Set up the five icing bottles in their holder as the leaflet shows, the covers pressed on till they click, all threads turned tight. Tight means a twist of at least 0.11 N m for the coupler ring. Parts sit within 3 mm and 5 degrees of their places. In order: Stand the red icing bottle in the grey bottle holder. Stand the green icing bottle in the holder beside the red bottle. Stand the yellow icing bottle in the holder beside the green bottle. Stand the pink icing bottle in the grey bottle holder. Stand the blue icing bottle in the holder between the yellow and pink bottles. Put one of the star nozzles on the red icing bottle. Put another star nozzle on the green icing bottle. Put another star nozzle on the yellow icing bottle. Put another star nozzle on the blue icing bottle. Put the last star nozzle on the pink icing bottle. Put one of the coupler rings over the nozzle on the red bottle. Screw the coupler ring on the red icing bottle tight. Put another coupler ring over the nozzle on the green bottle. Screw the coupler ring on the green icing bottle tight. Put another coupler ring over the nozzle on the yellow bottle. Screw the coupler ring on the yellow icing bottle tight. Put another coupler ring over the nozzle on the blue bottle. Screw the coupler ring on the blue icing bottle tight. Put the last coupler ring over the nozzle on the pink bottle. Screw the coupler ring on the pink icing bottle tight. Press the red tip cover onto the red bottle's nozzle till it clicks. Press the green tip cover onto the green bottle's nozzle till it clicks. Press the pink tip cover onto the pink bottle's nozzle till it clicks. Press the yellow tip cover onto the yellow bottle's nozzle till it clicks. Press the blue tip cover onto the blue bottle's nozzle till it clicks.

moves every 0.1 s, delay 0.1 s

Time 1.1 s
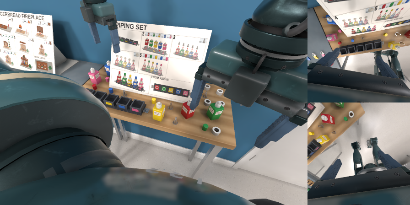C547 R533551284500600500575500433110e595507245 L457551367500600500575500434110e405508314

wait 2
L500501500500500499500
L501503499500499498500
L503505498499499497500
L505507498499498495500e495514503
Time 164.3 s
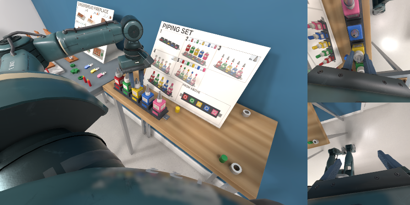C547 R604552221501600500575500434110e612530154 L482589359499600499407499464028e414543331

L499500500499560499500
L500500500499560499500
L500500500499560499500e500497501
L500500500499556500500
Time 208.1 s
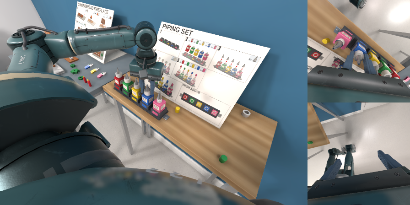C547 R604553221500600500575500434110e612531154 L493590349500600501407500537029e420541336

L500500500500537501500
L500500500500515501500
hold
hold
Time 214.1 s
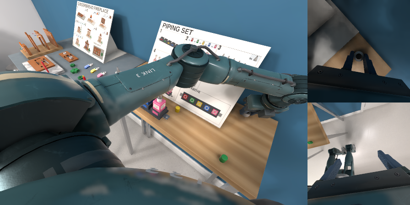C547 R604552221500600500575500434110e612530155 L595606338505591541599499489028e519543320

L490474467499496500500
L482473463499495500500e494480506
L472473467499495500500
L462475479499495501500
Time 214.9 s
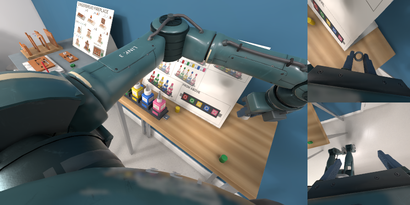C547 R604552221500600500575500434110e612531155 L573587320500592540600499501028e506531332

L448484507500494501500
L449485509499494501500e459490518
L449487513500494501500e456481514
L449489516500495501500e452482512
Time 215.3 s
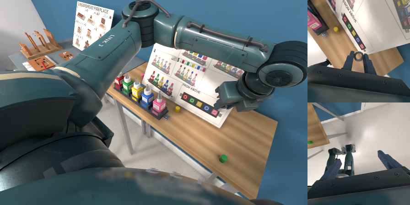C547 R604552221500600500575500434110e612531155 L552580323497592540600499508028e490526340

L450491519500496501500e449491511
L451493521500497501500e447498509
L451494522
L451497521
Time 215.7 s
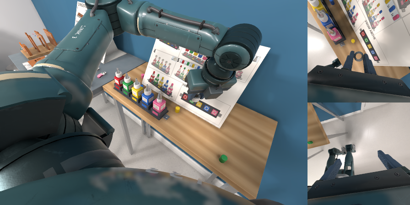C547 R604552221500600500575500434110e612531154 L531576330495592540599499514028e469521345

L451499520501499500500
L455501517
L463502513
L476502508500500501500
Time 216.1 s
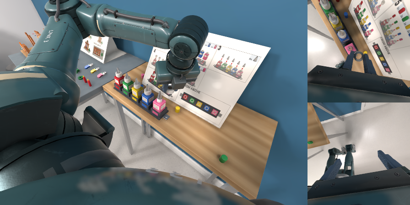C547 R604552221500600500575500434110e612531155 L511575338495591540599499515028e445525344

L489501504
hold
hold
hold
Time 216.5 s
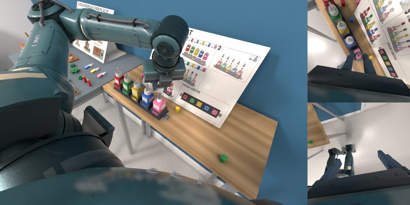C547 R604552221500600500575500434110e612531155 L504576340494591540599500515028e437527343

L501511500
L501520500e502504501
L500523500
L500519500
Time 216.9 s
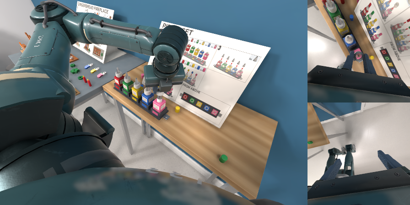C547 R604552221501600500575500434110e612530155 L505581340494591540599500515028e437528343

L500516500
L500512500
hold
hold
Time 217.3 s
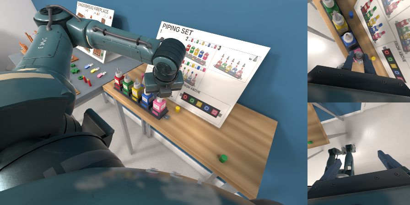C547 R604552221501600500575500434110e612531155 L505586340494591541599499515028e438530344

hold
L500503500499500501513
L500501500498500501500
L500501501495500500500
L500500500491500498500
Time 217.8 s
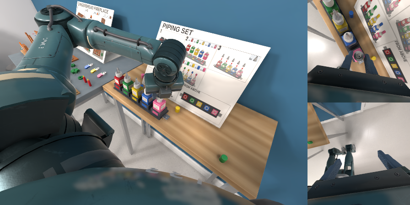C547 R604552221500600500575500434110e612531155 L505586340494591540599500515039e438530343

L500502500486500498500
L499503500483500498500
L500502499481500497500
L500501499482500497500
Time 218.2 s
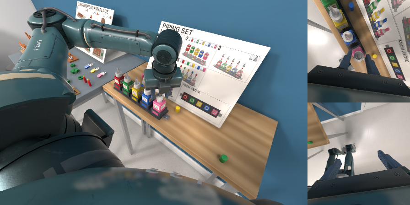C547 R604552221500600500575500434110e612530155 L505587340496597523599500515041e433532342

L500501500485500498500
L500501500489500499500
L500501500494500499500
hold
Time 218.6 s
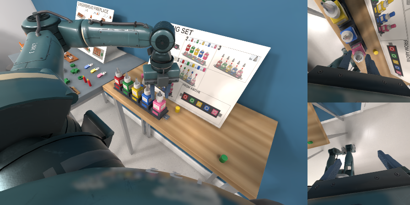C547 R604552221501600500575500434110e612531155 L505588340500600501599500515041e430533341

hold
hold
L500500499500479500497
L500500498500458501500e500495500
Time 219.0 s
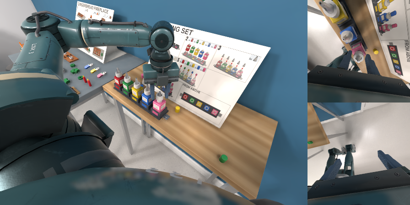C547 R604552221501600500575500434110e612531155 L505588340500600499599500515041e430533341

L500500498500448501500
L501500499500448500500
L500500500500448500500
L499500501500451500500
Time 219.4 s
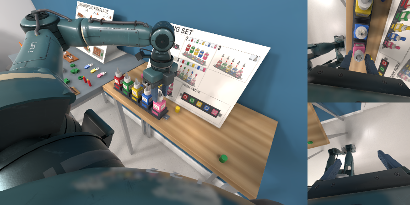C547 R604552221500600500575500434110e612531155 L505588339500600499569501573038e430532341

L500500500500468500500
L500500500500487500500
hold
hold
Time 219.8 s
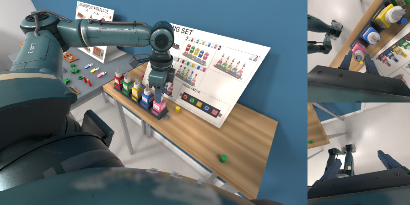C547 R604552221501600500575500434110e612531155 L505588339501600499528501596038e430533341

L500500500500513500487
L500500500500527500500
L500501500500542500500e500497500
L500501500500553500500
